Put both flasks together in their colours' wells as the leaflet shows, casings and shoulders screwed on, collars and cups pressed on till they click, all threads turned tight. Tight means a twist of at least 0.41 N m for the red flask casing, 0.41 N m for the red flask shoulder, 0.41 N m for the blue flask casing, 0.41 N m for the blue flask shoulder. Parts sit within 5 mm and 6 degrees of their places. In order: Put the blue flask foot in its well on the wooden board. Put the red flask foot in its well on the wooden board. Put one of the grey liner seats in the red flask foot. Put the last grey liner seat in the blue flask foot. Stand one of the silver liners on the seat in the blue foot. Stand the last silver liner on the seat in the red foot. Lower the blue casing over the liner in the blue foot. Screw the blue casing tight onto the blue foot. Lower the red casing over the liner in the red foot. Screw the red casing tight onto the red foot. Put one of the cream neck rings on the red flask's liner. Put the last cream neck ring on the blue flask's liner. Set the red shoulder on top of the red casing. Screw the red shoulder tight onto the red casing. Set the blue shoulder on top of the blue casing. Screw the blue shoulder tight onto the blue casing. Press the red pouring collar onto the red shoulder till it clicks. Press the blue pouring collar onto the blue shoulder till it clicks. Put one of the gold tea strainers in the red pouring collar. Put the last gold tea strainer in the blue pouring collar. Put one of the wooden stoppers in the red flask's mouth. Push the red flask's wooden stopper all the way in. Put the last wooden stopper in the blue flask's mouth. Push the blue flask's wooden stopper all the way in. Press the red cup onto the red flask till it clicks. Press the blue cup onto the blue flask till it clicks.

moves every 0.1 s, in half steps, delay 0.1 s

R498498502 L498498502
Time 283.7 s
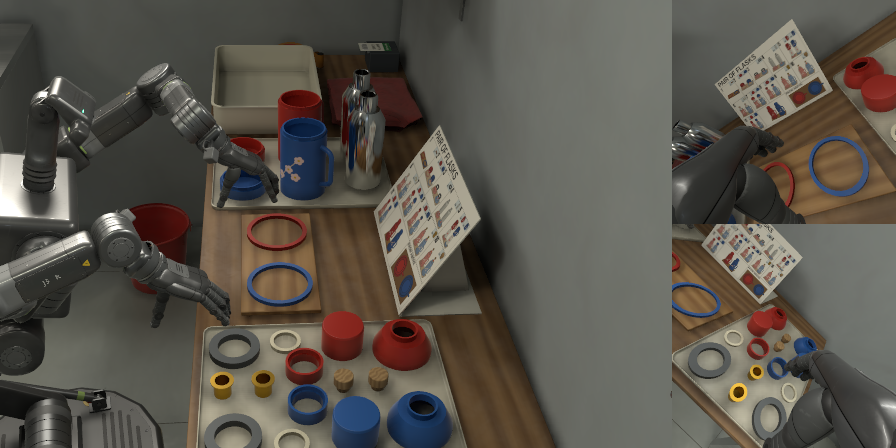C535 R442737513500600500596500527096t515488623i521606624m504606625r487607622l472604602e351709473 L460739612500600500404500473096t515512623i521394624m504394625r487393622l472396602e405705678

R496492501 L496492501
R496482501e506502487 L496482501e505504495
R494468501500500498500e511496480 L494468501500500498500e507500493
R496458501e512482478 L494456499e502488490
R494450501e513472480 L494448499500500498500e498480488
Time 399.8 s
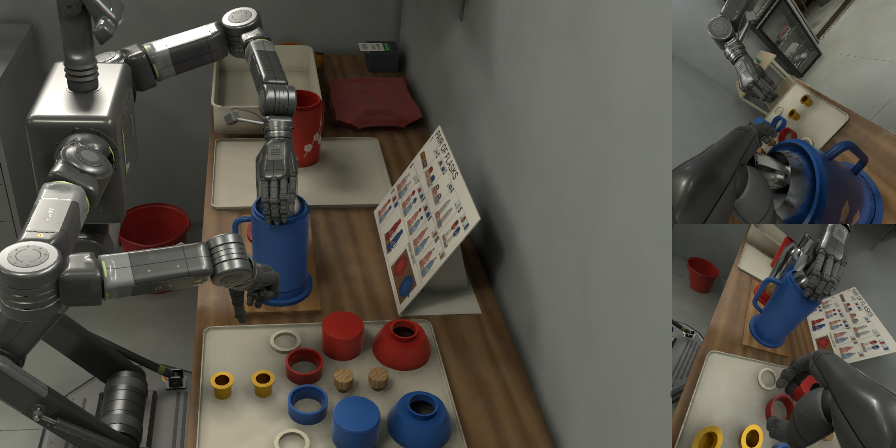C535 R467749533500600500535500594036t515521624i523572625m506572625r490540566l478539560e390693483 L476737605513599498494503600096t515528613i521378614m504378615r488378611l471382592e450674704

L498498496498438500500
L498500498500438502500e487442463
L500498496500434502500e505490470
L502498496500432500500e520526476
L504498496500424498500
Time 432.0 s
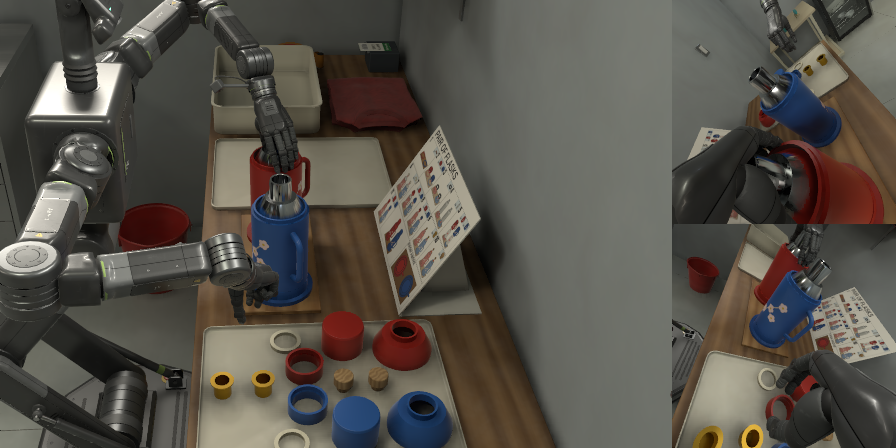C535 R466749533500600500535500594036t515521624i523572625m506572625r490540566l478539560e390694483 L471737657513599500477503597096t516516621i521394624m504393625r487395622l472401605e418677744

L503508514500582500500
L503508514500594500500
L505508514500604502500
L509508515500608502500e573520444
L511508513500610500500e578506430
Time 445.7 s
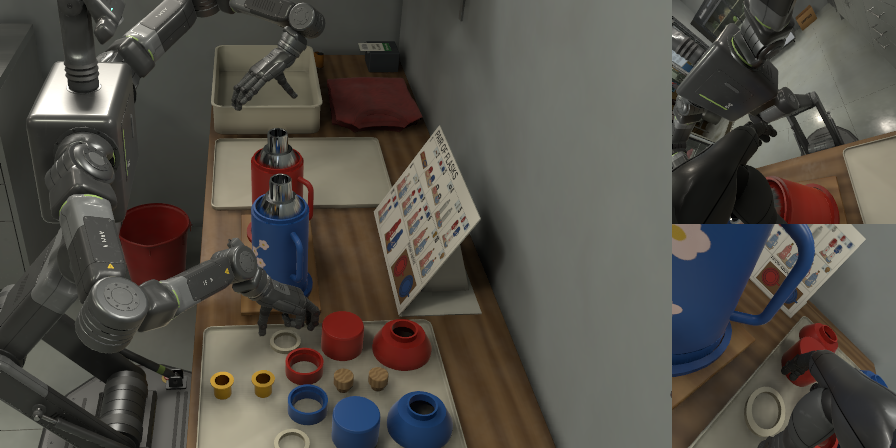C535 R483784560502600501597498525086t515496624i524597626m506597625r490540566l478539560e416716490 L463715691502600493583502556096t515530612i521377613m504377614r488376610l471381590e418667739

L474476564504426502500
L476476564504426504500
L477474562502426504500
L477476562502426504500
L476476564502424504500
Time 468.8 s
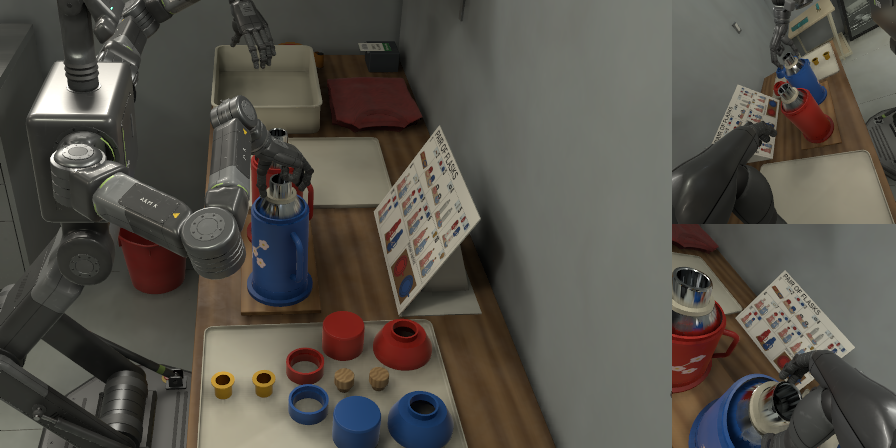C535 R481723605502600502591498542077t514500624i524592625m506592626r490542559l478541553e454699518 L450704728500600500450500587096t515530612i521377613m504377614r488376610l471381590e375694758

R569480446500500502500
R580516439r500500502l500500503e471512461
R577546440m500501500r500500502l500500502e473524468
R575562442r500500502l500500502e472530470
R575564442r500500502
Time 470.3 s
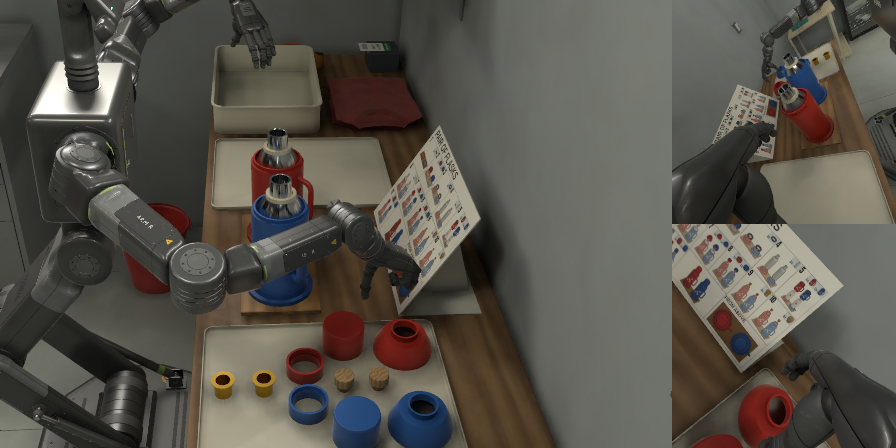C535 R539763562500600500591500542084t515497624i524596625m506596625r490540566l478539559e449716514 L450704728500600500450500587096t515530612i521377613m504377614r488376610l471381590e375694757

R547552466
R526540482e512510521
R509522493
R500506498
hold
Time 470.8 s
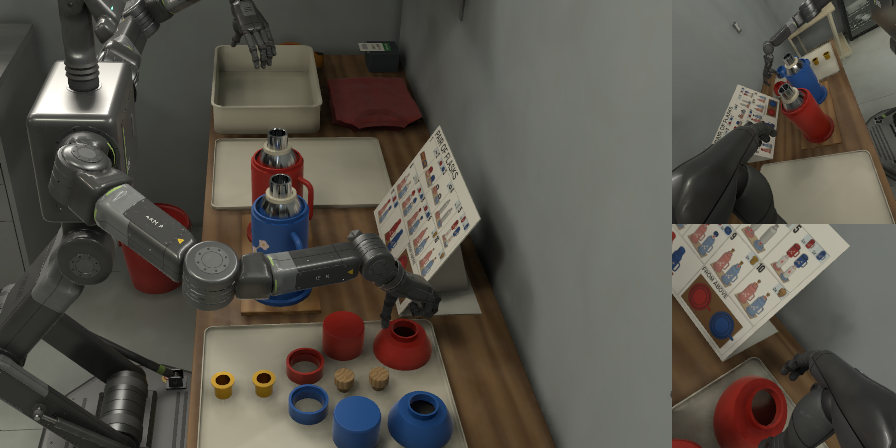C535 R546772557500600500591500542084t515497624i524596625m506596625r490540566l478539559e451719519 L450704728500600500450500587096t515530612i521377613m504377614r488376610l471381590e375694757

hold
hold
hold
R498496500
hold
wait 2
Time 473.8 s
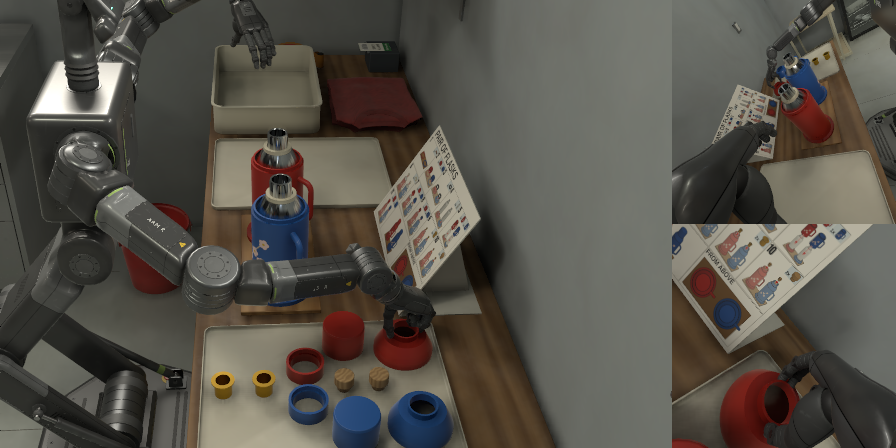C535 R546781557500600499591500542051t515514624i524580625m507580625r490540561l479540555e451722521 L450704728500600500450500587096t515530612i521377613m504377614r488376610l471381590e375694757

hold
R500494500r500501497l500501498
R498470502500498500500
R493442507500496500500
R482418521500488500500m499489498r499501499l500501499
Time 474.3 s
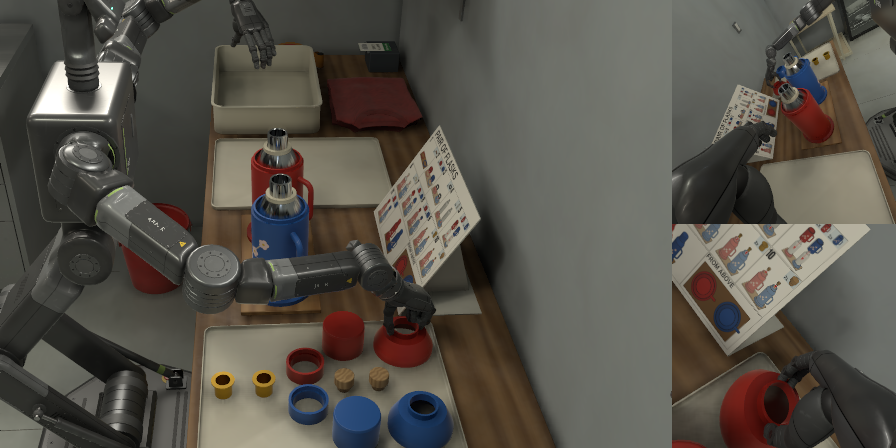C535 R546777558500600499590500543051t515514624i524580625m507580625r490541557l479541552e452722521 L450704728500600500450500587096t515530612i521377613m504377614r488376610l471381590e375694757

R471410536500480500500
R462408549502472500500e499464484
R457410557500468500500r500502499l500500499e501464488
R453416560500466502500e506468497
R453418562500464502500
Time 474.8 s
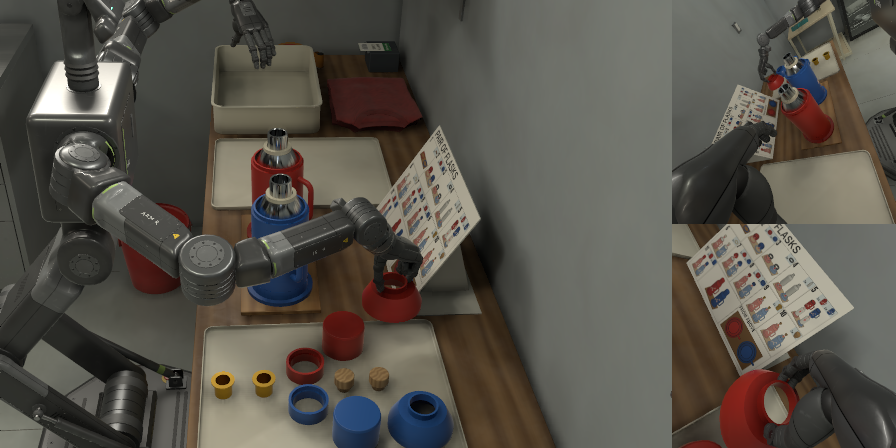C535 R536753571500600499577500563051t515514624i524580625m506580625r490543556l478542551e451712516 L450704728500600500450500587096t515530612i521377613m504377614r488376610l471381590e375694757

R452420564502464502500
R452422564502464500500
R452420564502464500500
R450420566500464500500
R450420566500464500500
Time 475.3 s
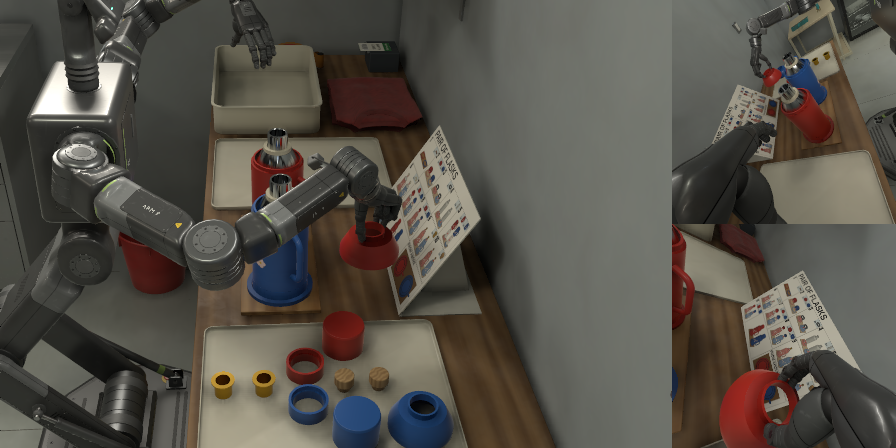C535 R525734586500600500555500583051t515514624i524580625m506580625r490543556l478542551e454707519 L450704728500600500450500587096t515530612i521377613m504377614r488376610l471381590e375694758

R452422564500464502500e523464534
R452420564500464502500e523462538
R452420564500464500500e524462544
R453422562502464500500e522464546
R450424564502462502500e522462552
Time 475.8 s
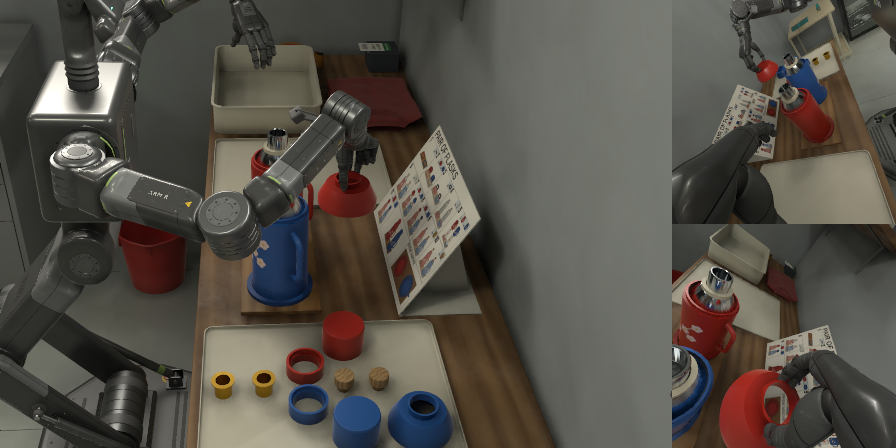C535 R512712605501600500523500597051t515514624i524580625m506580625r490543556l478542551e461696530 L450704728500600500450500587096t515530612i521377613m504377614r488376610l471381590e375694757

R446430570500460502500
R444442573500458500500
R439456581500454500500
R437474583500454500500
R434488587502452500500
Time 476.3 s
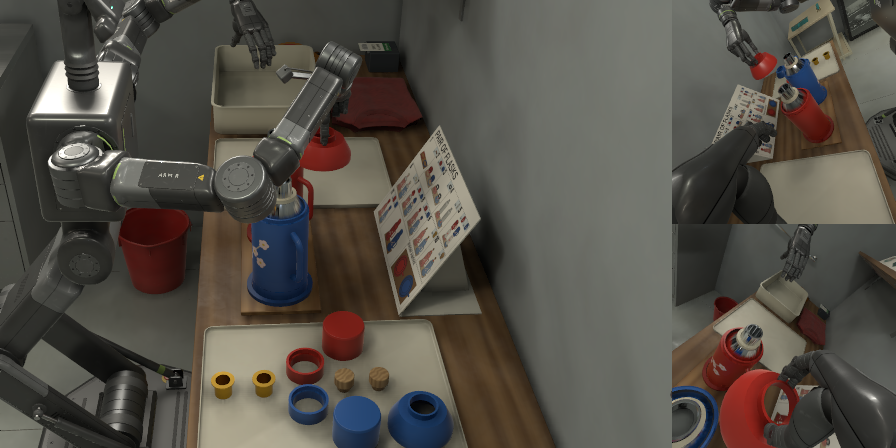C535 R497699626500600499483501599051t515514624i524580625m506580625r490543556l478542551e466689548 L450704728500600500450500587096t515530612i521377613m504377614r488376610l471381590e375694757

R432494589502450500500e511488581
R434498587500452500500
R434498589500450500500
R437498585500452500500
R439500577500456500500e490484590
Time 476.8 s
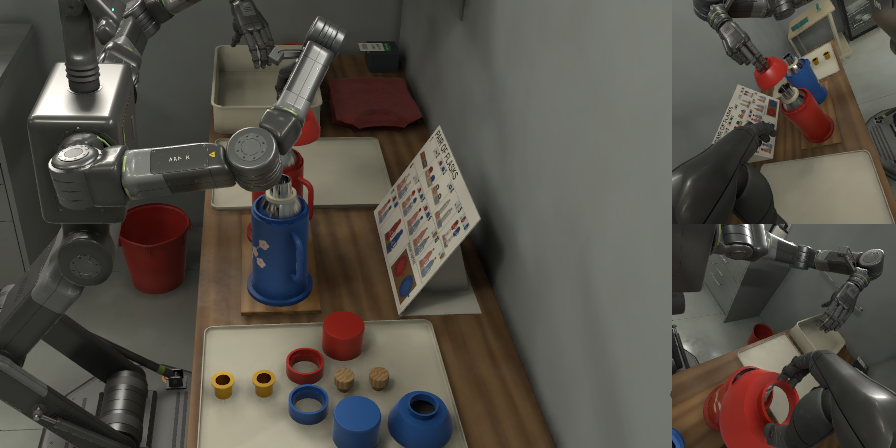C535 R480699650500600500442500582051t515514624i524580625m506580625r490543556l478542551e468687571 L450704728500600500450500587096t515530612i521377613m504377614r488376610l471381590e375694758

R455512554502468500500e489482557 Le496498500
R473522530502482500500e494488526
R491520507e499498508
Re500496504
hold
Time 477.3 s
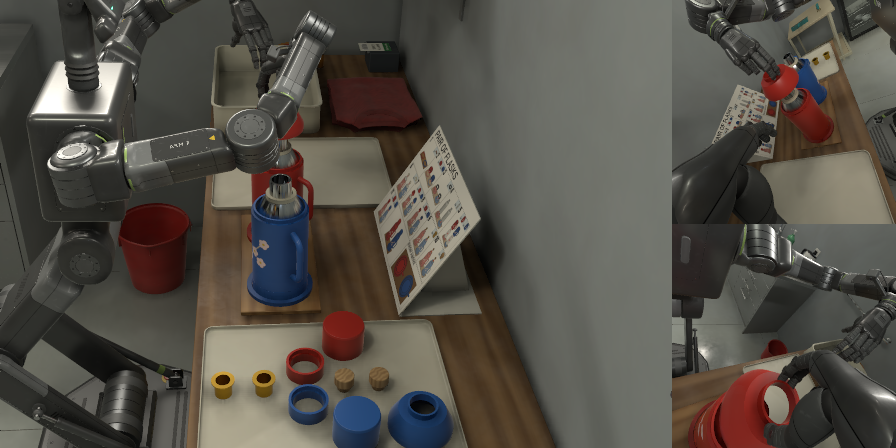C535 R474703658500600500430500571051t515514624i524580625m506580625r490543556l478542551e466684578 L450704728500600500450500587096t515530612i521377613m504377614r488376610l471381590e375694758

R498498498500500500500
R498502498
R498520498
R500540496500500498500
R500554496
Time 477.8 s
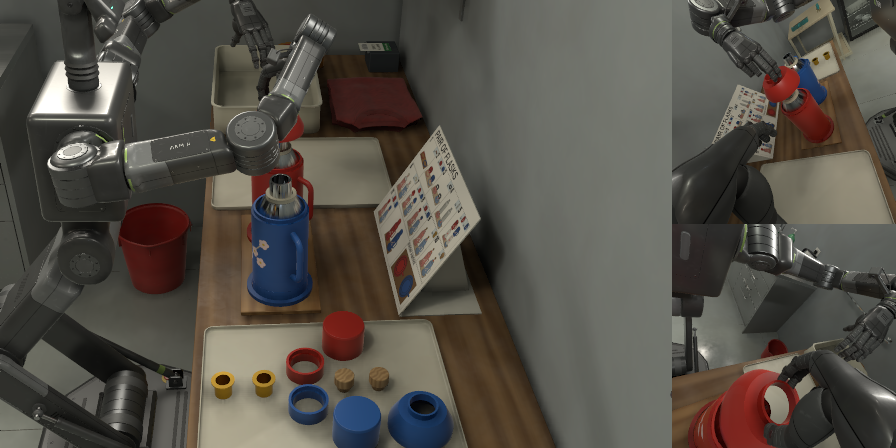C535 R474707658501600500430501571051t515514624i524580625m506580625r490543556l478542551e467687577 L450704728500600500450500587096t515530612i521377613m504377614r488376610l471381590e375694757

R500556496
R498556496500500498500
R498554498t500522496m501489497
R498544498
R498528498502504500500
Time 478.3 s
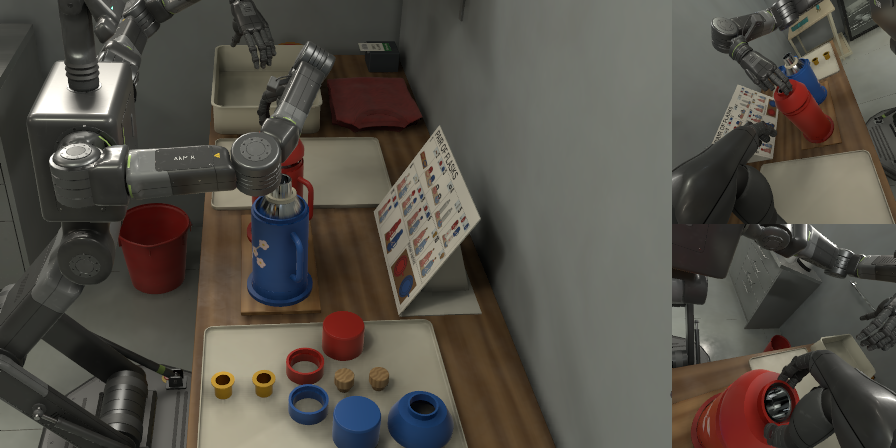C535 R474722658502600500430501571051t514514624i524579625m507580625r490543556l478542551e468696575 L450704728500600500450500587096t515530612i521377613m504377614r488376610l471381590e375694757

R498512498502522500500e504502480
R500504498500544500500e503494462
R500504498498570500500t503523496i498488499m499490498
R502504498498592498500
R502504498500600498500
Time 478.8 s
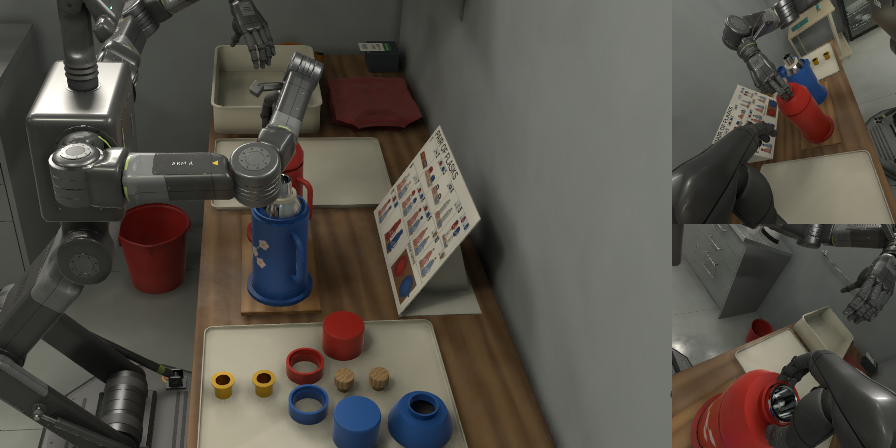C535 R474723658501600499461501592051t513513624i525579625m507580625r490543556l478542551e469696567 L450704728500600500450500587096t515530612i521377613m504377614r488376610l471381590e375694757

R500504496500600500500t505523496m499489498
R500504498500600500500e492438477
R500504498498600500500
R500504498498602500500
R500504498498606500500
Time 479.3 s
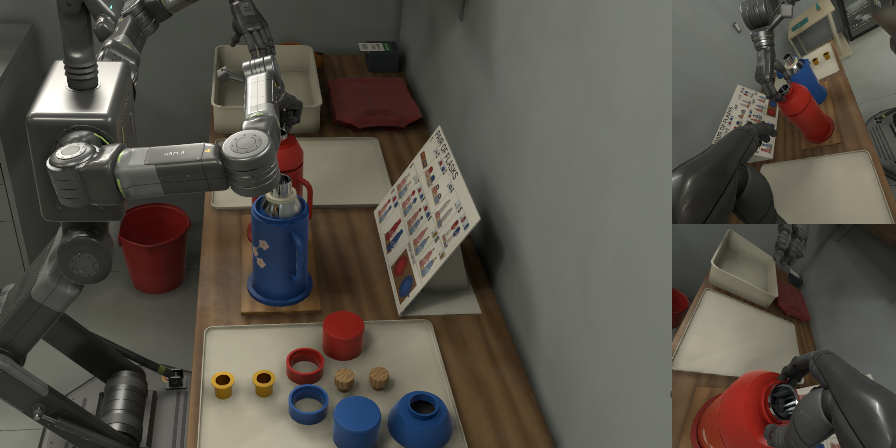C535 R474723658500600499546501589051t514513624i524579625m507579625r490543556l478542551e467684558 L450704728500600500450500587096t515530612i521377613m504377614r488376610l471381590e375694757

R500504498498606500500
R500504498498606500500
R500504498498606500500e482466593
R500504498498606500500
R500504498498606500500
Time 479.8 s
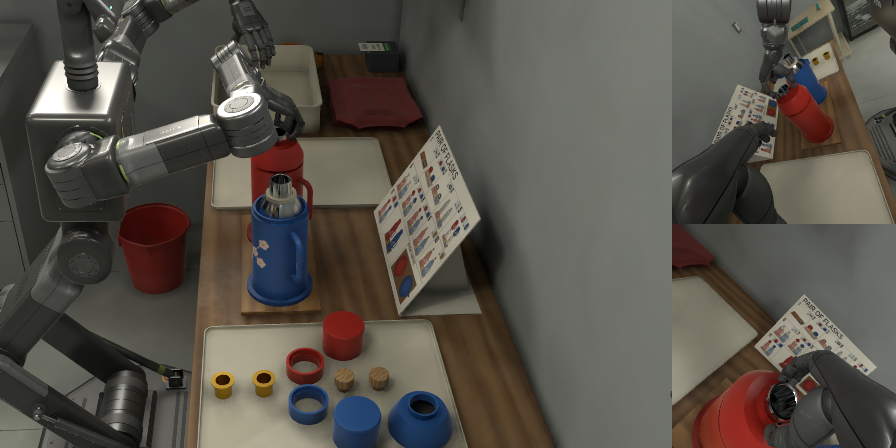C535 R474723658499600499599501516051t514513624i524579625m507579625r490543556l478542551e464673573 L450704728500600500450500587096t515530612i521377613m504377614r488376610l471381590e375694757

R500504500498606502500e468480598
R502504498500604502500e464482591
R502504498500604500500t506524496i498488498
R500504498500590502500e474512570
R500504498500568502500e473498552
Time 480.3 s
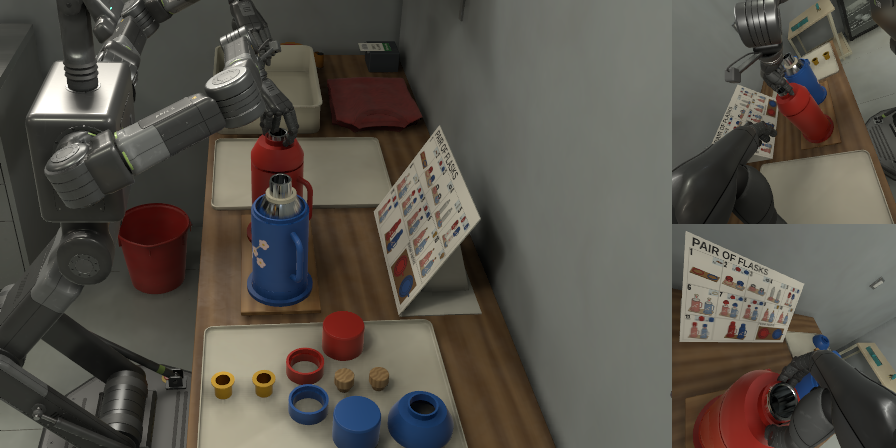C535 R474723658499600500568501426051t514513624i524579625m506579625r490543556l478542551e456670598 L449704728500600500450500587096t515530612i521377613m504377614r488376610l471381590e375694757

R502504498500540500500
hold
hold
hold
hold
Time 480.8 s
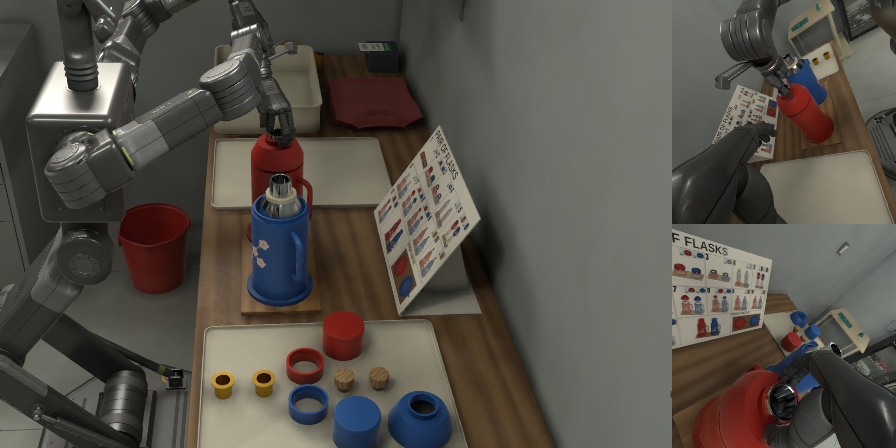C535 R474723658499600500554500416051t514513624i523579625m506579625r490543556l478542551e454669602 L450704728500600500450500587096t515530612i521377613m504377614r488376610l471381590e375694757

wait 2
R500498498t504515498i499493499m500494499
R500494498500498498500t501502500i500499500m500499500e494490501
R502494496500480498500t500499500i500501500m500501500e499484492
R502494496500456498500t500499500i500501500m500501500
R500494496502428500500t499499500i500502500m500502500
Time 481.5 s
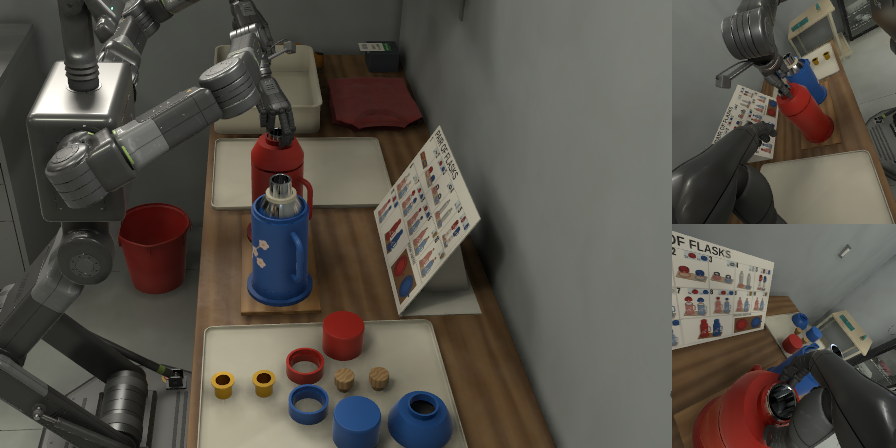C535 R474723658500600500559500419054t515511624i523580625m506580625r490543556l478542551e454668601 L450704728500600500450500587096t515530612i521377613m504377614r488376610l471381590e375694757

R498496498502408500500t499498500i500503500m500503500
R498498496500396500500t499494500i500507500m500507500r500498502l500499502e521484423
R498498498500392500500t500494500m500506500r500499504l500499503e529508414
R500498498500394500500t500497500r500498507l501498506
R500498498500394500500l501500504
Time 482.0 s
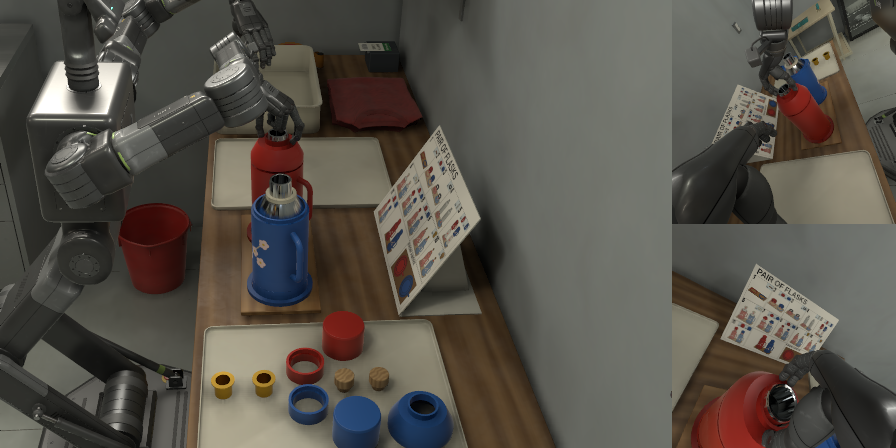C535 R474723658500600500599500486066t514506624i524586625m506587625r490542558l478541552e459665583 L450704728500600500450500587096t515530612i521377613m504377614r488376610l471381590e375694757

R500498498500394500500r500500504l500500502
R498498498500392500500r500500502l500500502
R500500498500396502500r500500502
R500500498500398502500
R500500498502402502500r500500501l501500501
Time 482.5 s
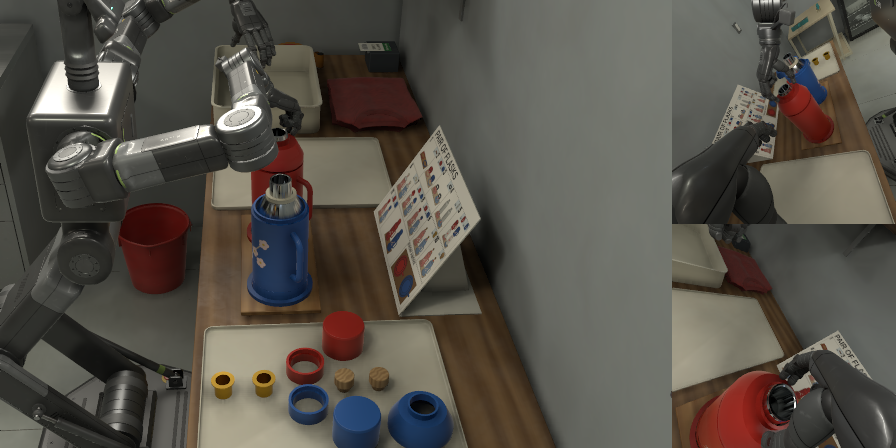C535 R474722658500600499569500573067t514505624i524587625m506588625r490541564l478540557e465676561 L450704728500600500450500587096t515530612i521377613m504377614r488376610l471381590e375694758

R500498498502406500500r500499501l501500501
R500498498502404500500
R500500498500404500500l500499501
R498500498500400500500e506532553
R498498498500398500500
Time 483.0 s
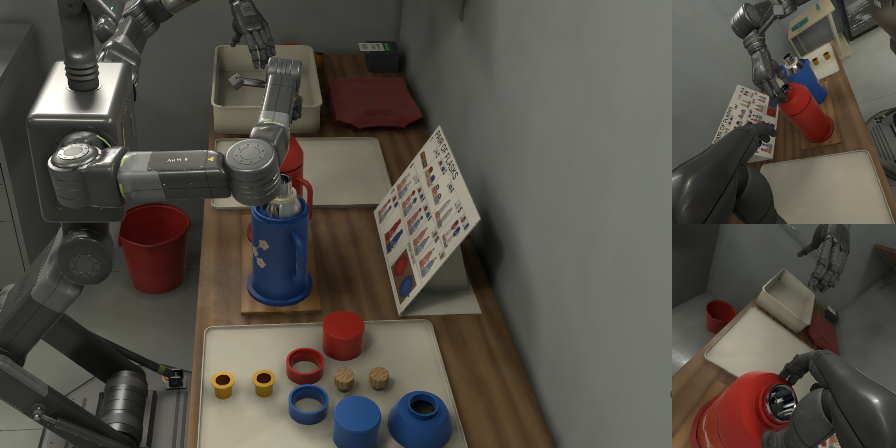C535 R474723658500600500481500598067t514505624i524587625m506588625r490540566l479539559e468692562 L450704728500600500450500587096t515530612i521377613m504377614r488376610l471381590e375694758

R498498498502404500500
R498504498502422500500e496504572
R498502498500448498500
R498500496500474498500
hold
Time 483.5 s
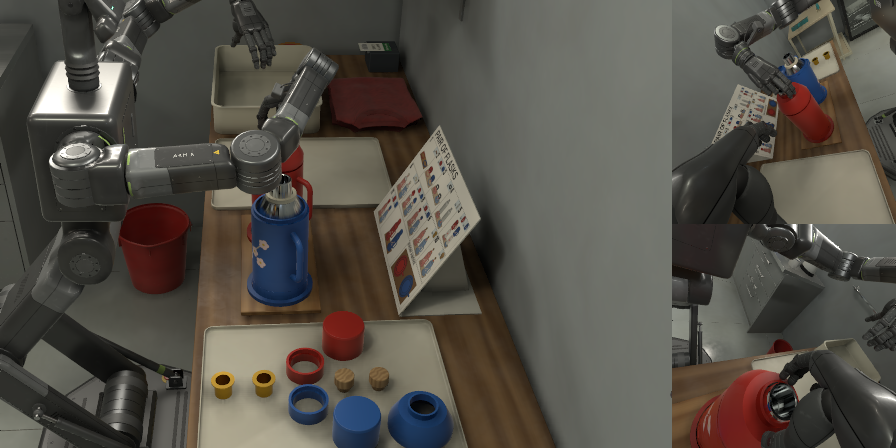C535 R474723658499600500425500566067t514505624i524587625m506588625r490540566l478539559e468693576 L450705728500600500450500587096t515530612i521377613m504377614r488376610l471381590e375694758

hold
hold
hold
R498500500t501502500i500497500m500498500
R496502500t501508500i500492500m500492500
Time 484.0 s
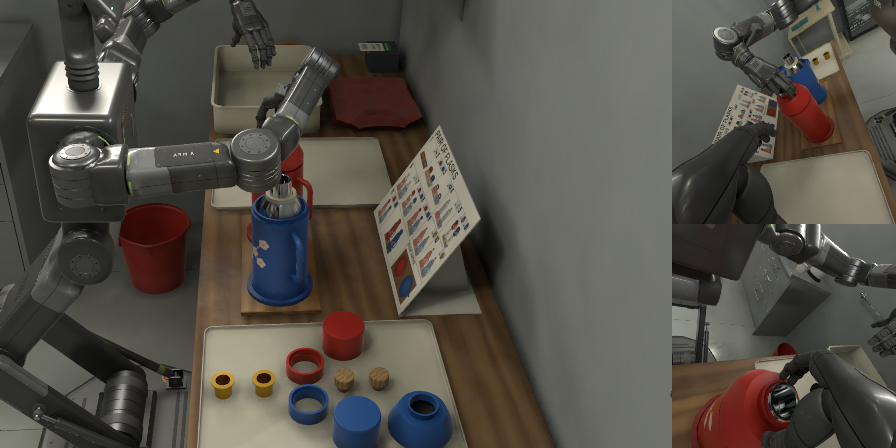C535 R474723658500600500423500563067t514505624i524587625m506588625r490540566l478539559e468693576 L450704728500600500450500587096t515530612i521377613m504377614r488376610l471381590e375694757

R496502498t500512500i500487500m500488500
R498502496500504500500t500512500i500488500m500488500
R500502496500522500500t500499500i500497500m500488500
R500504496498546500500t501510499i499496499m500499499r500500499l501500499
R502504496498574498500t503522497i499492499m500495498r500500497l501501498
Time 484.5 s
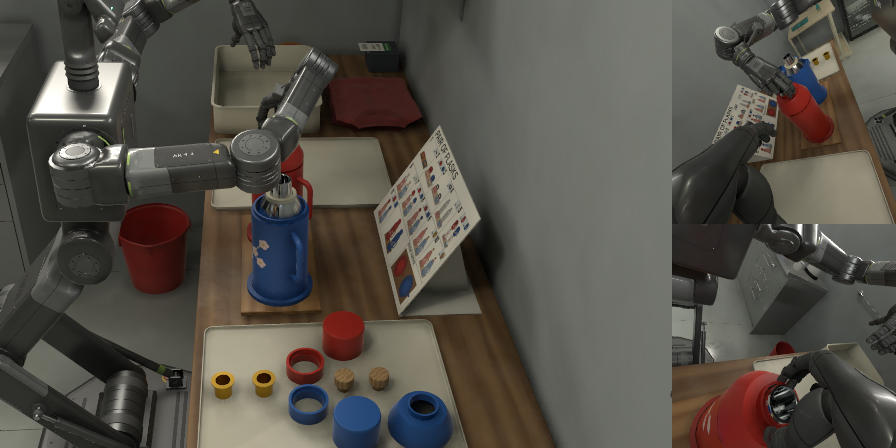C535 R473723659500600500429499571053t514509625i524578626m507577626r490540566l478539559e468694572 L450704728500600500450500587096t515530612i521377613m504377614r488376610l471381590e375694757

R503504494498594498500t504532494i499488498m499491497l501500497e501476422
R502504496500602500500i498486498r500500497l501500497
R500504498500600500500t505530494i498482497m499486497r500500497l500500498
R500504498500600500500r500500497l500500498
R500504498500596500500r500500497l500500498
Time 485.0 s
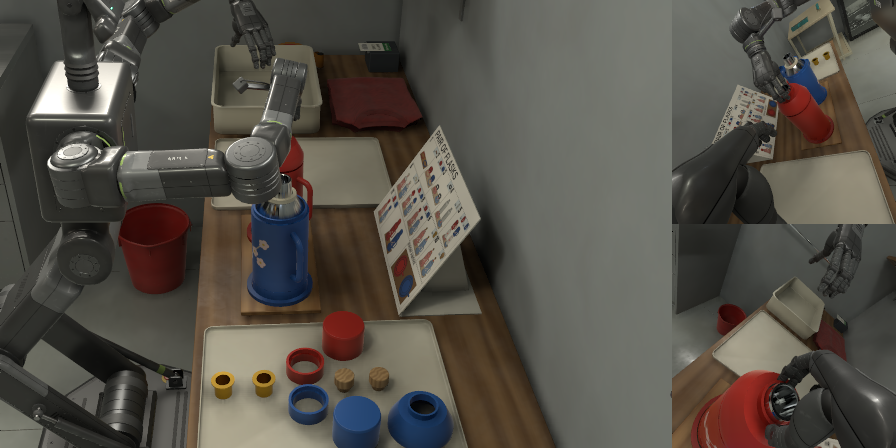C535 R474723658500600500496500600050t514514624i524579625m506579625r490540562l479539556e468687558 L450704727500600500450500587096t515530612i521377613m504377614r488376610l471381590e375694758

R498504498500596500500m500487497r500500497l501501498
R498504498500598498500e493462532
R498504498500600500500t506531493r500501498l500501498
R500504498500604500500
R500504498498606500500
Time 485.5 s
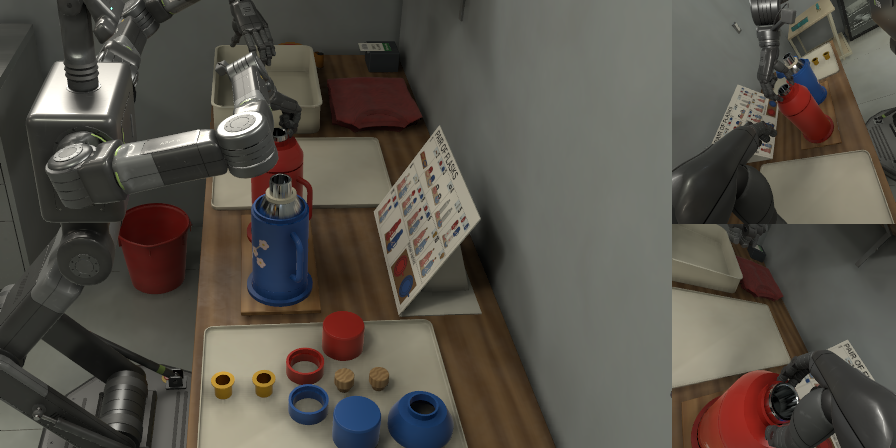C535 R474724658499600500573500568050t513513624i525578625m506578625r490540558l479540553e465675562 L450704728500600500450500587096t515530612i521377613m504377614r488376610l471381590e375694758

R498504498498610500500r499501499l500501499e480466599
R498504498500610500500
R500504498500608500500e473488600
R500504498498608500500t507531493i497483497r500501499e467492600
R500504498498610500500
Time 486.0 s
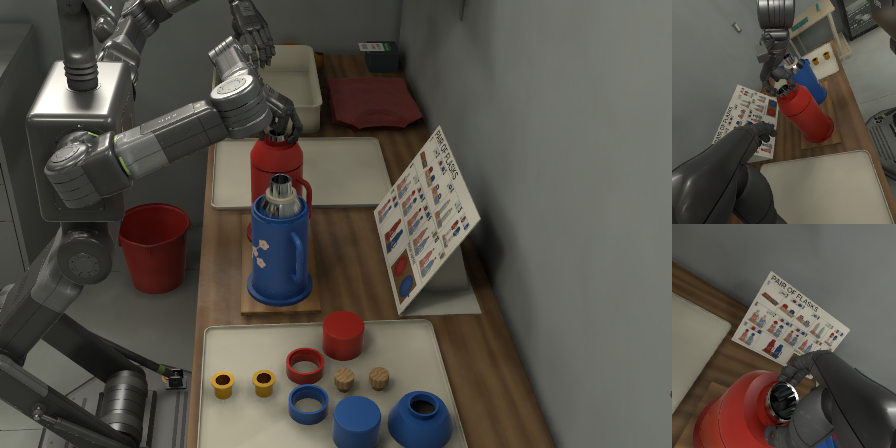C535 R474724658500600501596500471050t514513624i525578625m506578625r490541557l478541551e459667589 L450704728500600500450500587096t515530612i521377613m504377614r488376610l471381590e375694757

R500504498500602500500e473516580
R500504498500582500500
R500504498500556500500e480506542
R502502498500528500500
R502502498
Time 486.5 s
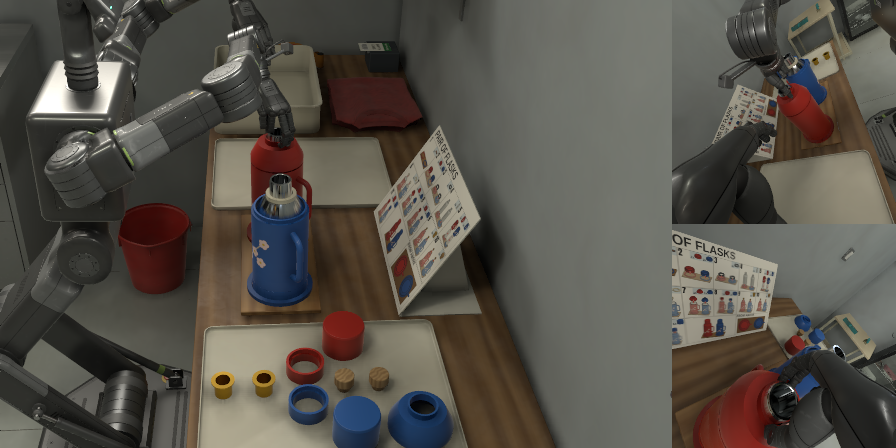C535 R474724658500600500556500417050t515513624i524578625m506578625r490542556l478541551e454669601 L450704728500600500450500587096t515530612i521377613m504377614r488376610l471381590e375694757

hold
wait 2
R502498498t503519497i499489498m500492498r500501500
R502494498500498500500t501503500i500498500m500499500r500501500
R502494498500480500500t500499500i500501500m500501500r500499500
R500494498500456500500t500499500i500502500m500502500r500499500e504482476
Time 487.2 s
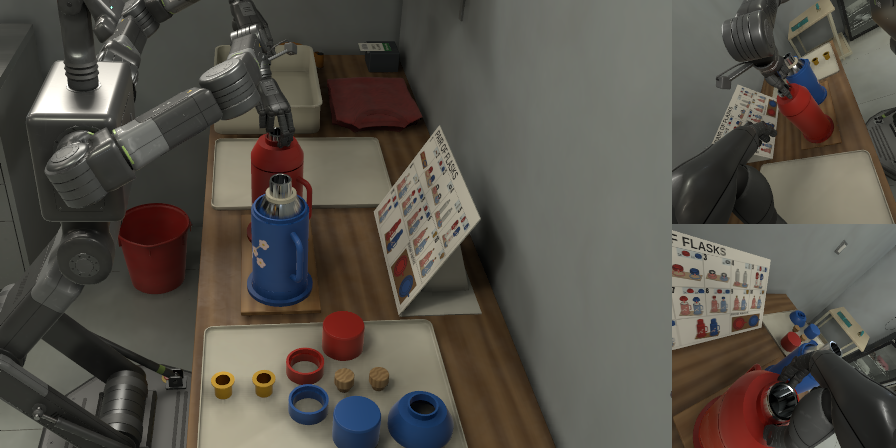C535 R474724658500600500554500416052t515512624i524579625m506579625r490543556l478541551e454669602 L450704728500600500450500587096t515530612i521377613m504377614r488376610l471381590e375694758

R500494496500428500500t499499500i500502500m500502500
R498496496500406500500t500498500i500502500m500502500
R498498498500394500500t500493500i500506500m500507500r500499502l500499501e523484424
R498498498500392500500t500494500i500506500m501508500r500499504l500499503e531510414
R500498498500392500500t500496500i500505500m501505500l501497504
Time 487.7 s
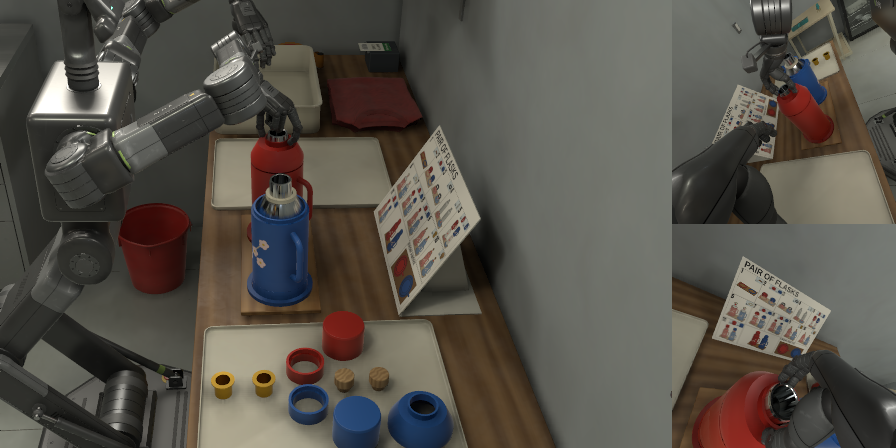C535 R474723658500600500599499486065t515506625i524586625m506587625r490541558l478540552e459665583 L450704728500600500450500587096t515530612i521377613m504377614r488376610l471381590e375694757

R500500498500394502500t499500500r500500506l501499505
R500498498500394502500t500501500
R498498498502396500500r500500504l500500503
R498498498502396500500
R500500496500400500500r500500502l500500502e511546445
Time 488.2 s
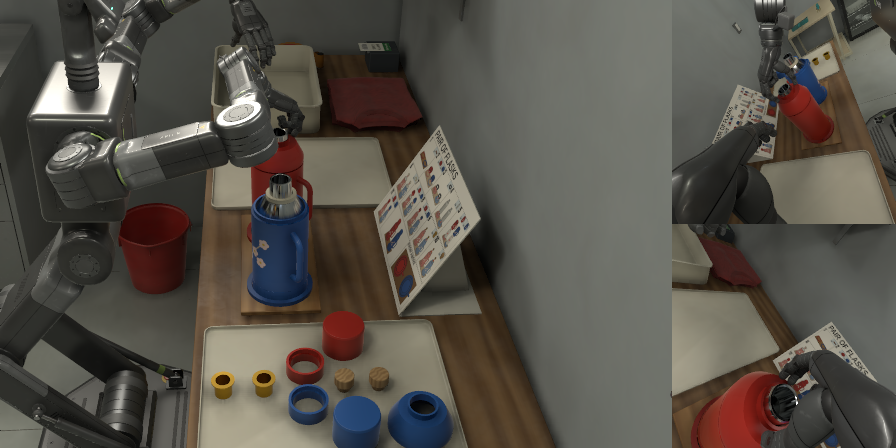C535 R474723658500600500570500572067t515506625i524588625m507588625r490540565l479539558e466676561 L450704728500600500450500587096t515530612i521377613m504377614r488376610l471381590e375694758

R502500498500404502500
R500498498500406502500
R500500498500404500500
R500500498502404500500
R498500498500402500500e508546551
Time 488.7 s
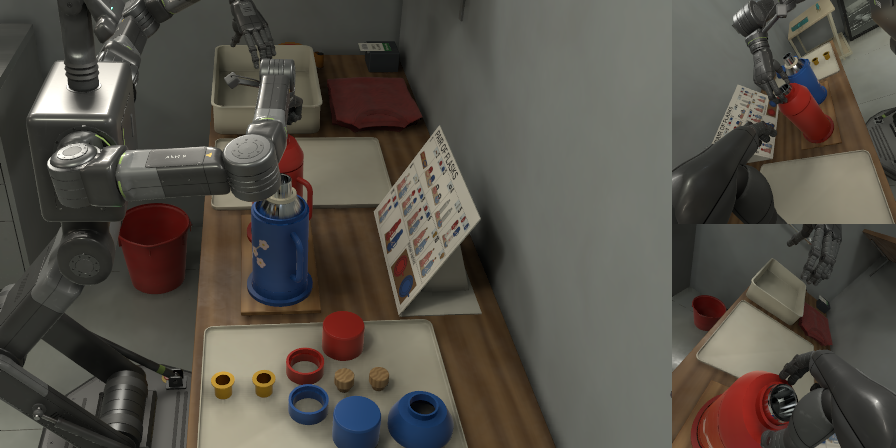C535 R474723658500600500491500600067t515506625i524588625m507588625r490541566l479539559e468690559 L450704728500600500450500587096t515530612i521377613m504377614r488376610l471381590e375694758

R498498498500398500500e502524566
R498498498500402500500
R498500498502420500500
R496504498502444500500
R498502496500472498500
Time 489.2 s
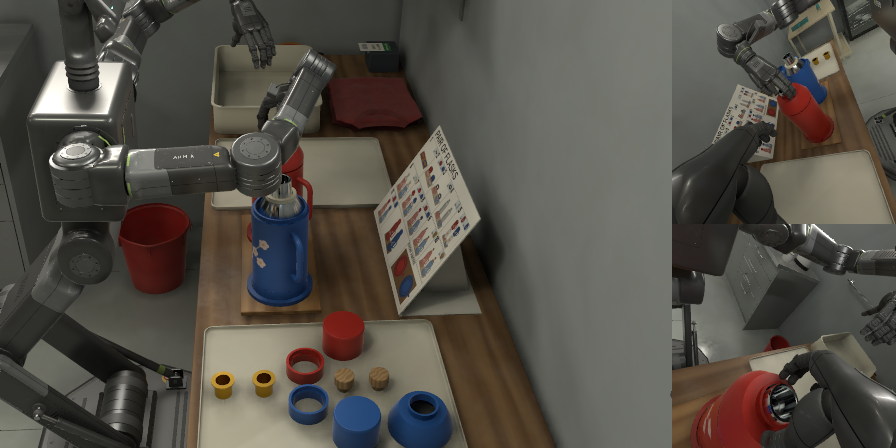C535 R474724658499600500425499566067t515506625i524588625m507588625r490541566l479539559e468695575 L450704728500600500450500587096t515530612i521377613m504377614r488376610l471381590e375694758

hold
hold
hold
R498500500t500504500i500496500m500495500
R498502500t500509500i500490500m500490500
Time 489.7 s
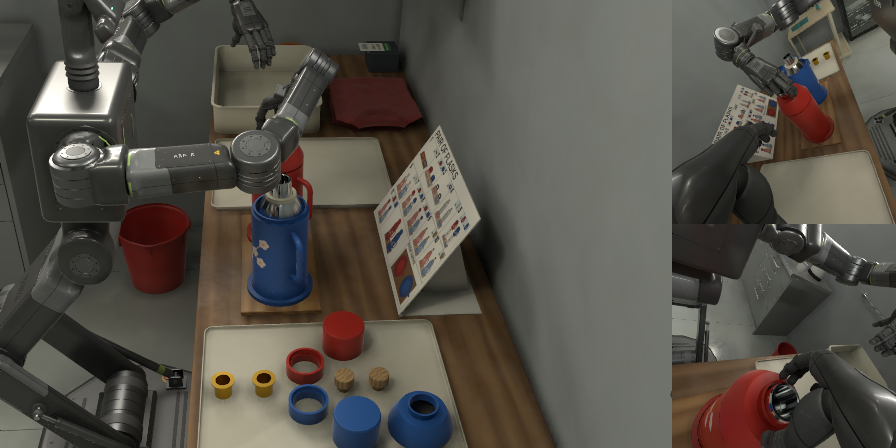C535 R474724658500600500423500563066t515506625i524587625m507587625r490541566l479539559e468694577 L450704728500600500450500587096t515530612i521377613m504377614r488376610l471381590e375694757

Rt500511500i500488500m500488500
R500502496500504500500t500511500i500488500m500488500
R500504496500522500500t500499500i500499500m500496500e502498476
R500504496500546500500t501511499i499495499m499499499r500500499l500500499
R502504496498574500500t503523496i498491498m499494498r500500497l501500497
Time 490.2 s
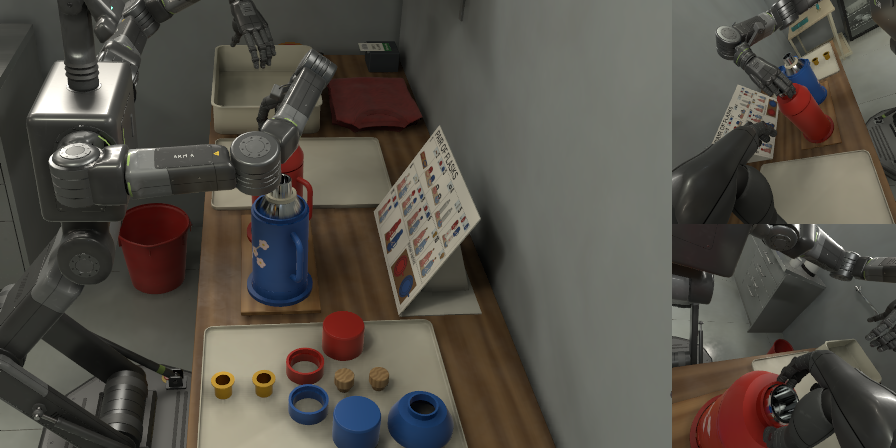C535 R474724658500600500433500574053t514511625i524579626m507578625r490541566l479539559e468694572 L450704728500600500450500587096t515530612i521377613m504377614r488376610l471381590e375694758

R502504496498596500500t504531494i498486498m499490497e501478422
R500504498500602498500t504528494m500489497r500500497
R500504498502598498500t504530494i498482497m500486497r500500497l501500498
R500504498500596500500i498481497l500500498
R500504498500592500500r500500497l500500498e487432489
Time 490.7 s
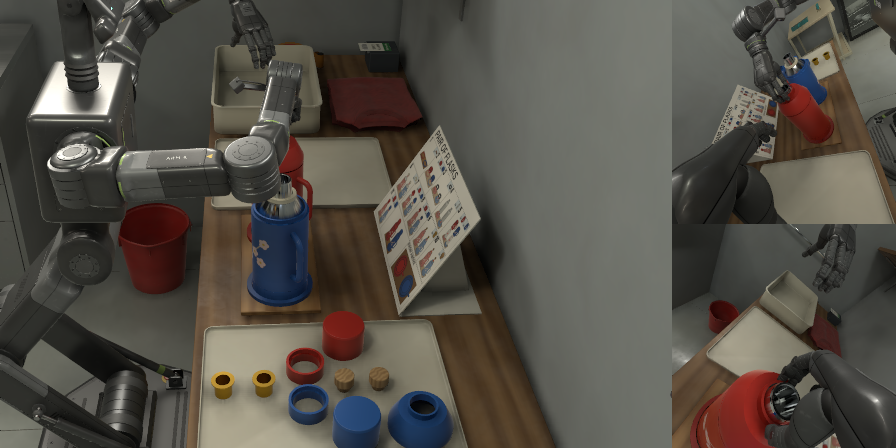C535 R474724658500600500511500599050t513513624i524579625m506578625r490540561l479539555e467685557 L450704727500600500450500587096t515530612i521377613m504377614r488376610l471381590e375694757

R498504498500592500500t505530494r500500497l500500498e489444509
R498504498500598500500e493462530
R500504498500604500500t506530494i498483497r500501497l500501498
R500504498500606500500
R498504498498608500500
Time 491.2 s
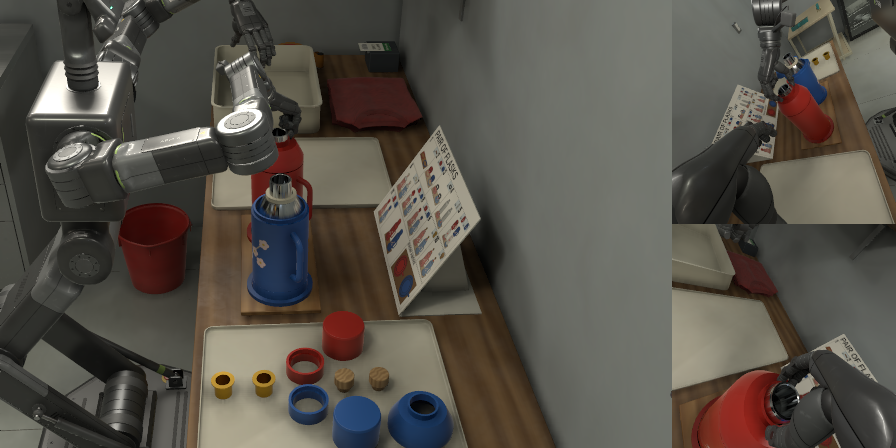C535 R474724658500600500578500563050t513513624i524578625m507578625r491541558l479540553e465675561 L450704728500600500450500587096t515530612i521377613m504377614r488376610l471381590e375694757

R498504498498608500500t507531493r499501499l500501499e480466599
R500504498500610500500
R500504498500610500500
R500504498498608500500t507531493r500501499l500501499e469496600
R500504498498608500500e466500595
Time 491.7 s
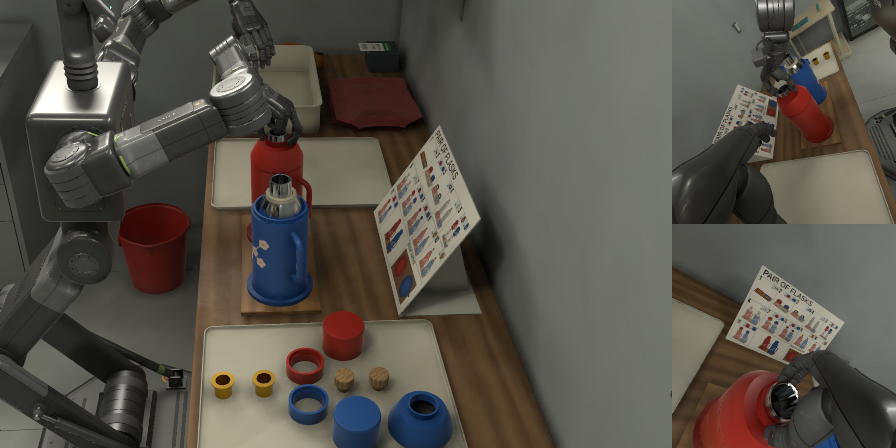C535 R474724658500600500593500463050t514513624i524578625m507578625r490542556l478541551e459668589 L450704728500600500450500587096t515530612i521377613m504377614r488376610l471381590e375694758

R500504498500604500500
R500504498500584500500e479520562
R502504498500560500500e480508544
R502504498500532500500
hold
